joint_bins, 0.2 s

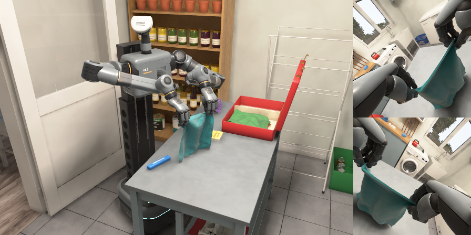R joints 96 81 -99 137 54 -58 83, 519 -124 1041, 0 0 -100, 99 14 0, 0, tips 17 45 121, 25 58 125, 6 57 124, -13 52 121. L joints 44 45 -43 130 37 -94 60, 521 59 1039, -1 -1 -100, -98 20 0, 0, tips 17 -40 124, 24 -56 125, 6 -51 125, -13 -47 121. Torso joints 673. Base. Camera 1565 -1035 1748, -69 58 -44, 65 76 -2

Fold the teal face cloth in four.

123 122 127 117 125 133 126 0 128 128 128 128 128 128 128 128 128 128 128 128 129 126 125 117 125 136 124 0 128 128 128 128 128 128 128 128 128 128 128 128 128 128 128 128
